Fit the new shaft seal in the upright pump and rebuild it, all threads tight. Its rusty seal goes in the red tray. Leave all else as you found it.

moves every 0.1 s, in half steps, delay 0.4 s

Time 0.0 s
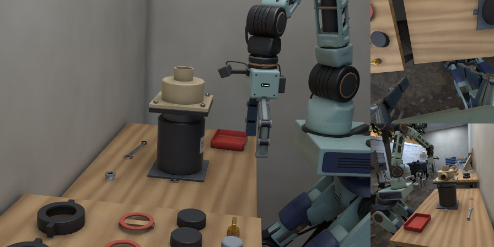C516 R547589514500600500497500600138e593479578

hold
R500496500
R500484500e500484500
R500468500e500466500
R500454500e501456502
R500446500e504456502
R500452500e503458501
R500462500e500460500
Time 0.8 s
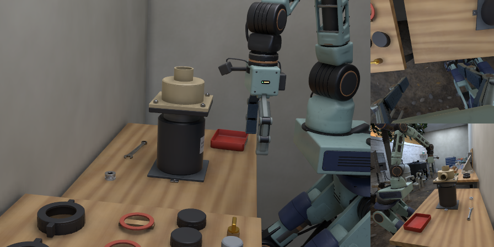C516 R547587514500600500497500600138e593478578

R500462500e498460501
R500460500e500460500
R500460500e500460500
R500462500e499460498
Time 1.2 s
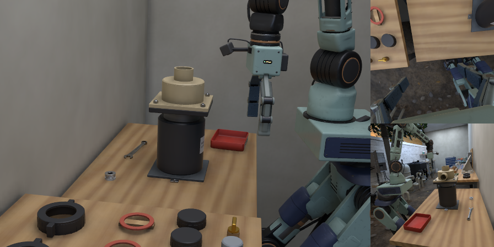C516 R547576514500600500497500600138e593468579

R498470501e496460498
R500484500e495472496
hold
hold
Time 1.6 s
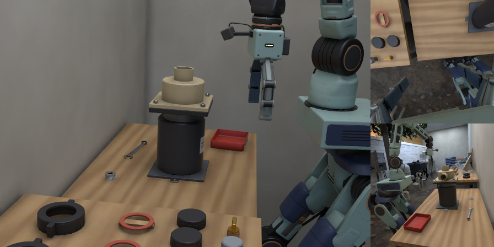C516 R547567514500600500497500600138e593460579

hold
hold
R485496514500508500460
R466494530500518500460
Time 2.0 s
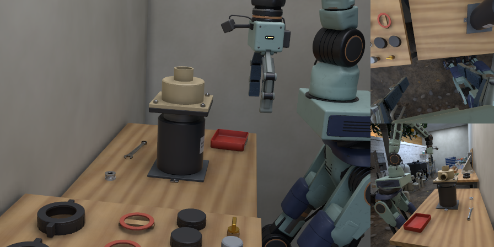C516 R547565514500600500497500600138e593454578

R450492544500526500460
R440490552500532500460
R433490559500536500460
R434490561500536500460
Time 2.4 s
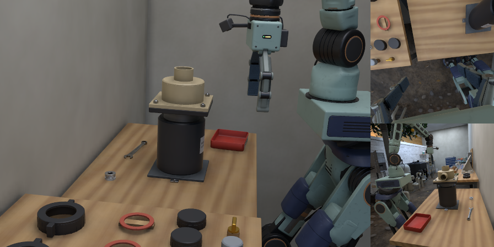C516 R545564516500600500501500600134e593454578

R437490566502538499460
R440488571503538501460
R447490574501536502461
R453488577501536502500
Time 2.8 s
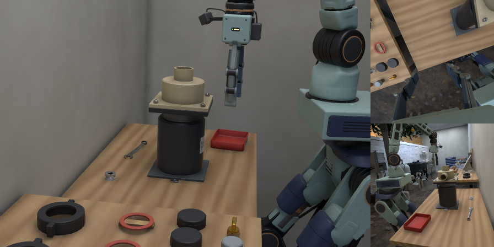C516 R532562528500600499525501597080e591454581

R462488584500538500500
R470490586500536500500
R478490588501536502500
R484490589501538502500
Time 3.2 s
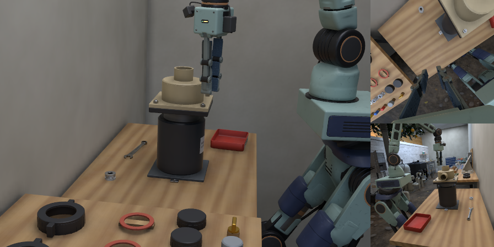C516 R520560544500600500551500586022e589454584

R488492589502536499500
R489498591502536499500
R491506578500534500500
R493514562501532502500
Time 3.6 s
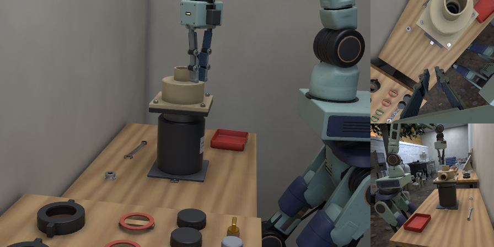C516 R514557563500600499573501568020e590453588

R497516537503526501500
R499514514502520499500
hold
hold
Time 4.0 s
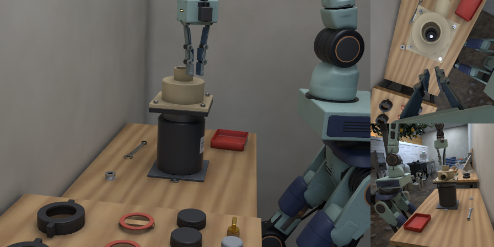C516 R512558581500600499589501546020e592453591

hold
hold
R511512503501500502500
R526526508
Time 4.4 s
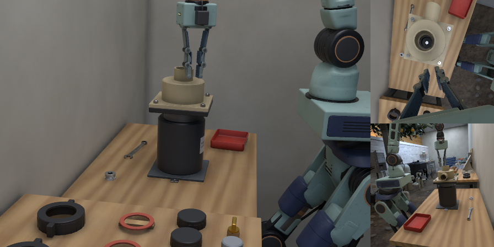C516 R511560585500600500594500535019e591453592

R533540508
R533548508
R522550505500498500500
R511546503
R503528501
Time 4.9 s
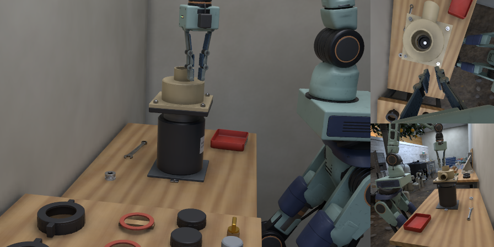C516 R514563585499600500594500535020e592453592

R500510500
hold
hold
R500516500500498500500
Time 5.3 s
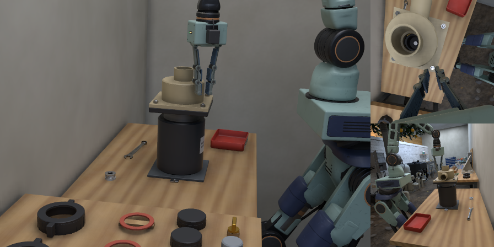C516 R519573586499600500593501536020e591453592

R503530501
R500532500
R500524500
hold
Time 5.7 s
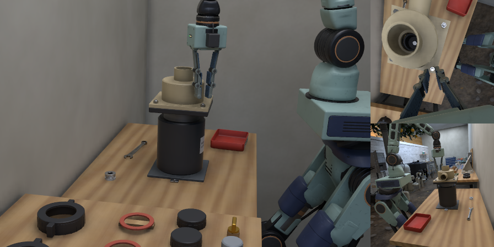C516 R519574586499600500593501536020e590453592

hold
R500500500
R500500500500498500480
hold
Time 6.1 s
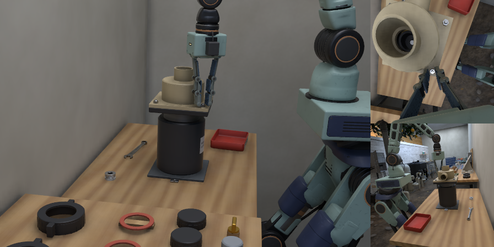C516 R519580587499600500593500537020e587454591

R500500500
hold
hold
hold
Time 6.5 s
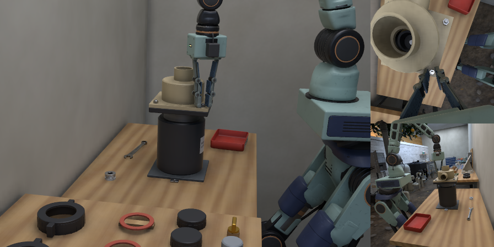C516 R519581587499600500593501537018e587454591

R500500500500478500500
R500500500500436500500
R500500500500406500500
R500500500500398500500
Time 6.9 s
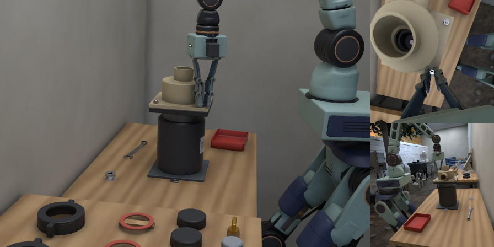C516 R519581587499600500593501538012e587454591

R500500500500398500500
R500500500500396500500
R500500500502396499500
R500500500502396499500
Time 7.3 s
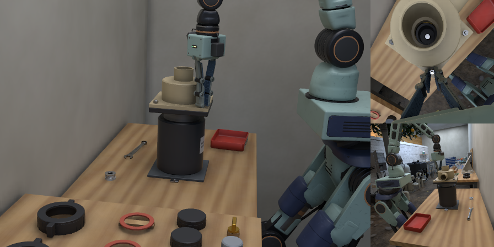C516 R519581587499600500563501578012e587454592

R500500500500398500500
R500500500500398500500
R500500500500398500500
R500500500500398500500
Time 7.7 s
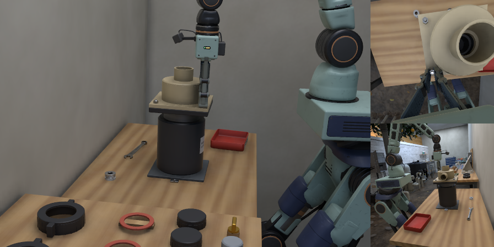C516 R519581586500600500491500600012e586454593

R500500500500394500500
R500500500500396500500
R500500500500396500500
R500500500500396500500
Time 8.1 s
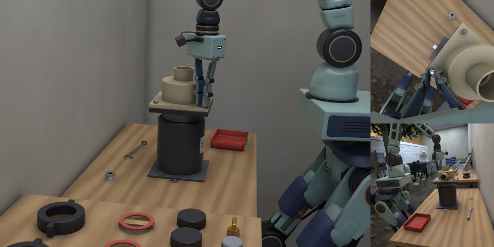C516 R519581586499600500424500565012e586454595

R500500500500396500500
R500500500500396500500
R500500500500398500500
R500500500500398500500
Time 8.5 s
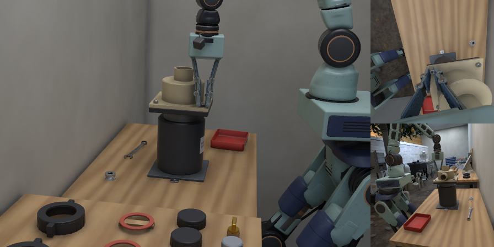C516 R519581586500600499400500493012e586454597

R500500500500420500510
R500500500500460500508
hold
hold
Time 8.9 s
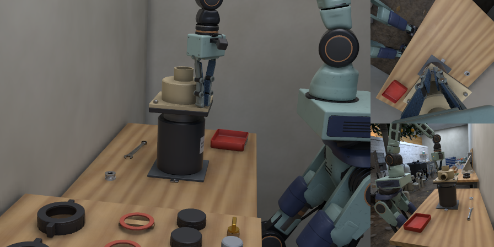C516 R519581587500600500434500425012e586455599

R500500500500524500500
R500500500500566500500
R500500500500598500500
R500500500500608500500
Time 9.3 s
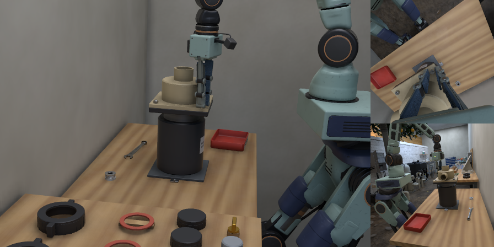C516 R519581586500600500457500410020e585455600

R500500500500608500500
R500500500500608500500
R500500500500608500500
R500500500500608500500
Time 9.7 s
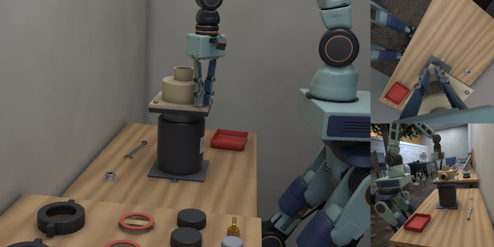C516 R519581587500600499417500444020e586454599

R500500500500608500500
R500500500500608500500
R500500500500606500500
R500500500500608500500
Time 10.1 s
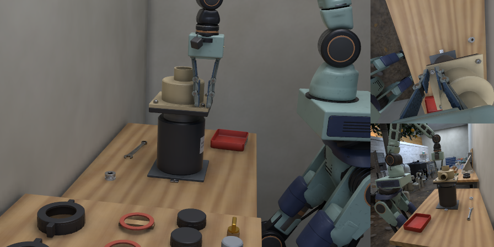C516 R519581587499600499402500521020e586454597

R500500500500608500500
R500500500500606500500
R500500500500608500500
R500500500500608500500
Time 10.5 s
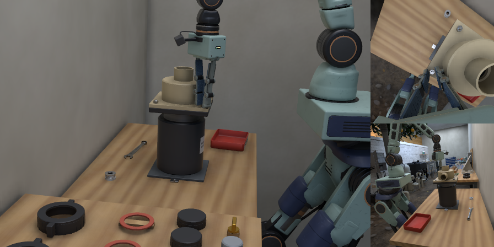C516 R519581586499600500447500585020e586454595

R500500500500608500500
R500500500500606500500
R500500500498608501500
R500500500498608501500
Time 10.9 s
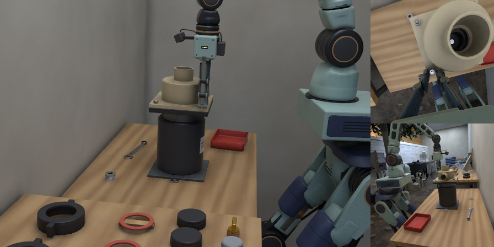C516 R519581587499600500525500597020e587454593

R500500500500608500500
R500500500500608500500
R500500500500608500500
R500500500500608500500
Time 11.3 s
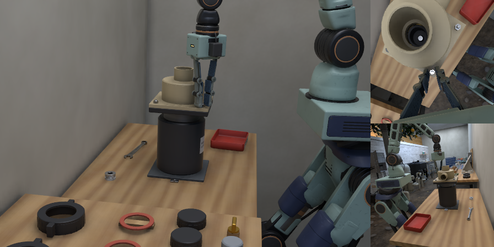C516 R519581586499600500587501549020e587454591

R500500500500606500500
R500500500500608500500
R500500500500584500500
R500500500500542500500
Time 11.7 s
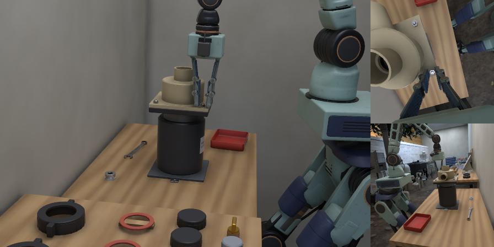C516 R519581587500600500596500471020e587454590

hold
hold
R500500500500498500480
hold
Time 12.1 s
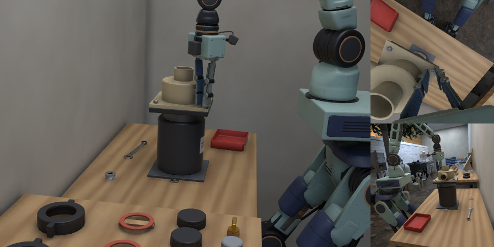C516 R519581586500600500557500418020e587454588

hold
hold
R500500500500492500500
R500500500500456500500
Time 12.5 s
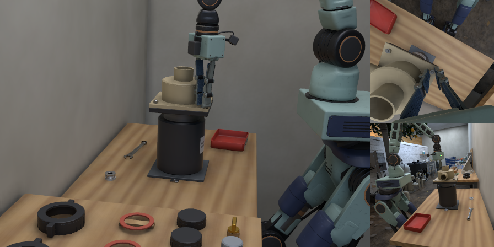C516 R519581586500600500556500417013e587454588

R500500500500416500500
R500500500500398500500
R500500500500394500500
R500500500500392500500
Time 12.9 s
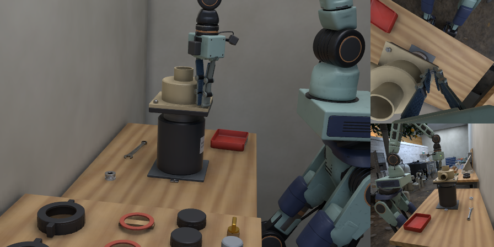C516 R519581586500600500562500421012e587454588

R500500500500394500500
R500500500500392500500
R500500500500392500500
R500500500500392500500
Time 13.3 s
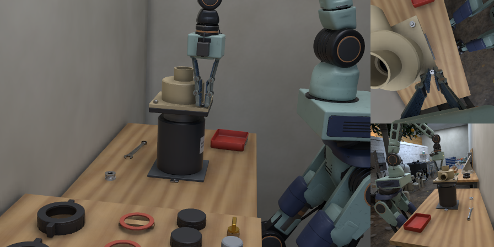C516 R519580586500600500599500485012e587454589

R500500500500394500500
R500500500500392500500
R500500500500392500500
R500500500500394500500
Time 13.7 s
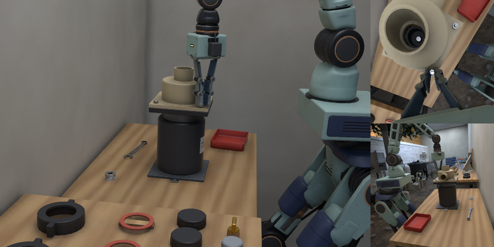C516 R519580586499600500579501561012e587454591

R500500500500394500500
R500500500500392500500
R500500500500390500500
R500500500500390500500
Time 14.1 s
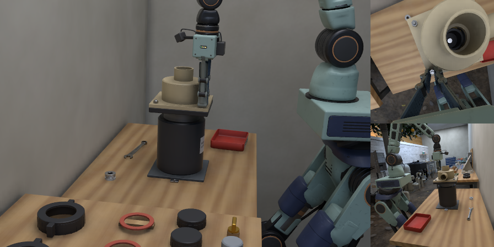C516 R519580587500600500511501599012e587454593

R500500500500392500500
R500500500501394502500
R500500500501394502500
R500500500500394500500
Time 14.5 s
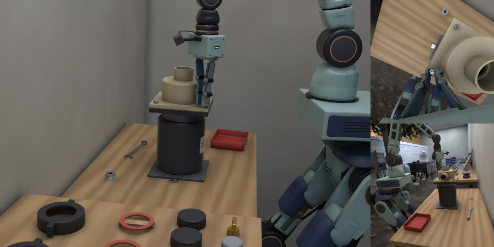C516 R519580587500600499435500576012e586454594

R500500500500394500500
R500500500500392500500
R500500500500390500500
R500500500500392500500
